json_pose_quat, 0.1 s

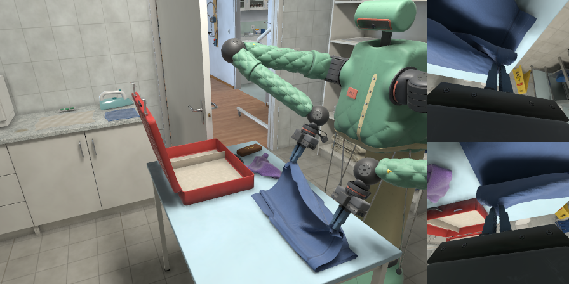R 490 19 182, 51 0 -86, 0 100 0, 8. L 569 376 117, 51 0 -86, 0 100 0, 6. Base. Camera 1218 1010 808, -31 -86 -41, -93 36 -4
{"right": {"position": [0.490, 0.019, 0.182], "rotation": [0.266, -0.001, 0.964, -0.001], "gripper": 0.008}, "left": {"position": [0.569, 0.376, 0.117], "rotation": [0.266, -0.002, 0.964, 0.000], "gripper": 0.006}, "base": [0.000, 0.000, 0.000]}

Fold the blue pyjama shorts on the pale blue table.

{"right": {"position": [0.523, 0.018, 0.216], "rotation": [0.248, -0.001, 0.969, -0.002], "gripper": 0.005}, "left": {"position": [0.589, 0.376, 0.137], "rotation": [0.249, -0.001, 0.969, 0.003], "gripper": 0.004}}
